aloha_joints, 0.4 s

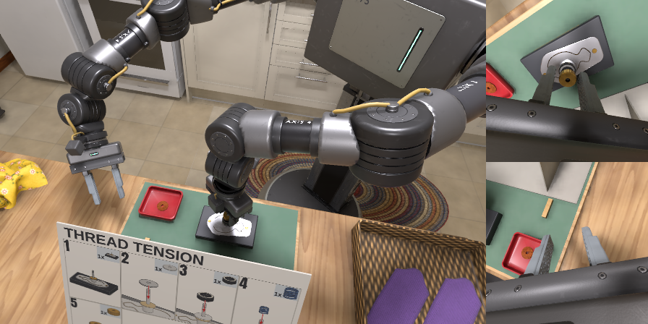R joints 83 25 -103 40 -41 37 -126, 758 -230 913, 27 62 -74, 92 -40 0, 44. L joints 91 -7 -111 64 -71 10 -21, 571 -14 886, 0 0 -100, 8 100 0, 33. Torso joints 758. Base. Camera 805 229 1540, -45 -41 -79, -72 69 6
[1.593, -0.130, -1.933, 1.122, -1.241, 0.167, -0.374, 0.30, 1.445, 0.431, -1.794, 0.700, -0.717, 0.645, -2.196, 0.40, 0.758, 0.000, 0.000, 0.000]

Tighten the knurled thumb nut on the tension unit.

[1.584, -0.128, -1.901, 1.113, -1.273, 0.147, 0.559, 0.30, 1.449, 0.436, -1.788, 0.714, -0.722, 0.636, -2.194, 0.40, 0.756, 0.000, 0.000, 0.000]
